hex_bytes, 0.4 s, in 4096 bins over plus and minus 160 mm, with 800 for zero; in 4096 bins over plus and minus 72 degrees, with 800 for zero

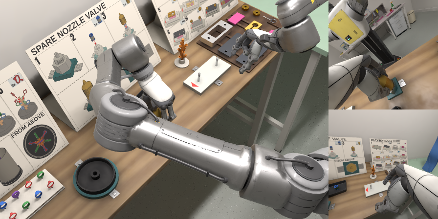R 223 844 875, -46 89 -7, -17 -1 99, 38, tips 12 13 134, 16 88 135, 6 47 80, -11 43 71. L -20 969 754, 1 100 1, -79 0 62, 28, tips 15 -26 134, 26 -70 135, 8 -72 135, -11 -46 61. Camera 1887, 0 78 63, 100 0 0

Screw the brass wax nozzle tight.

7FA8037FD8008008009F88008008008008008008008008008008008007FA808805807801D34DF0800800800800800800800800800800800800
